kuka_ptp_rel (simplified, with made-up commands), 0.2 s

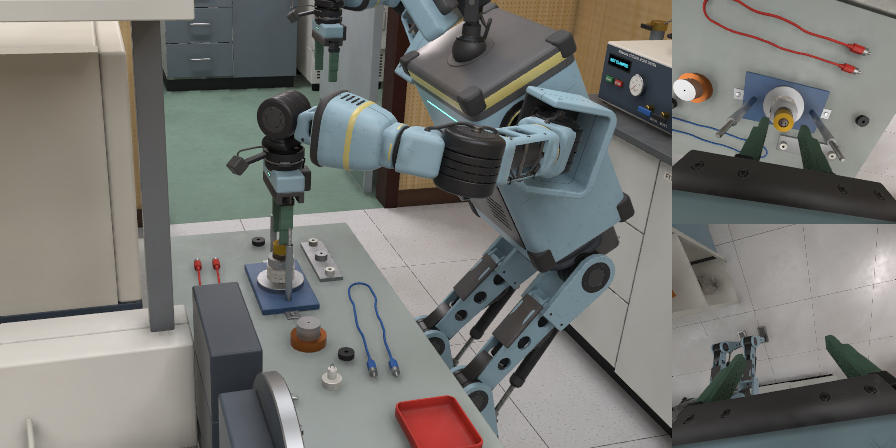R joints 60 115 -6 127 123 -96 31, 305 -421 215, 0 0 -100, 0 -100 0, 110. L joints 132 41 -94 84 -82 95 -138, 584 259 114, 1 0 -100, -2 -100 0, 41. Torso joints 359. Base. Camera 901 1500 716, -29 -86 -42, -95 30 4

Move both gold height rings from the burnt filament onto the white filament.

R: PTP_REL {A1 0.12, A2 -0.01, A3 -0.09, A4 0.02, A5 0.00, A6 -0.02, A7 -0.02}
L: PTP_REL {A1 -1.45, A2 0.39, A3 -0.34, A4 0.66, A5 -0.98, A6 -1.43, A7 0.16}
